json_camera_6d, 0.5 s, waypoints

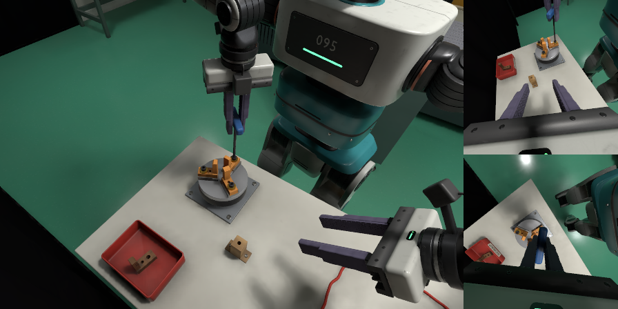R 8 -65 622, -2 65 76, 97 -16 16, 17. L 152 140 471, -59 9 80, 69 -46 56, 60. Base. Camera 634, 2 -65 -76
{"right": {"position": [0.008, -0.065, 0.622], "rotation": [-0.225, -0.742, 0.631, 0.974, -0.158, 0.161], "gripper": 0.017}, "left": {"position": [0.152, 0.140, 0.471], "rotation": [-0.422, -0.882, -0.210, 0.687, -0.463, 0.560], "gripper": 0.060}, "base": [0.000, 0.000, 0.000]}

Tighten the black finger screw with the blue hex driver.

{"right": {"position": [0.009, -0.065, 0.622], "rotation": [0.079, -0.756, 0.650, 0.997, 0.074, -0.034], "gripper": 0.000}, "left": {"position": [0.152, 0.140, 0.471], "rotation": [-0.422, -0.882, -0.210, 0.687, -0.463, 0.560], "gripper": 0.060}, "base": [0.000, 0.000, 0.000]}
